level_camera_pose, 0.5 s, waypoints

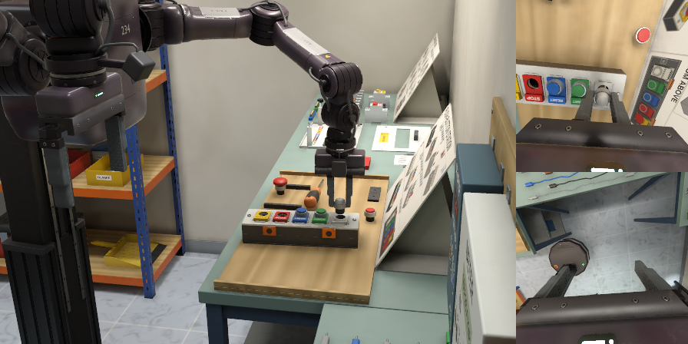R -214 284 751, 0 100 0, -33 0 -94, 110. L 164 607 1395, 0 100 0, 98 0 -17, 27. Base. Camera 711, -1 35 94, 100 4 0
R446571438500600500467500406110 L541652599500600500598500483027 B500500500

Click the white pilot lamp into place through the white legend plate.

L541653599500600500598500482000
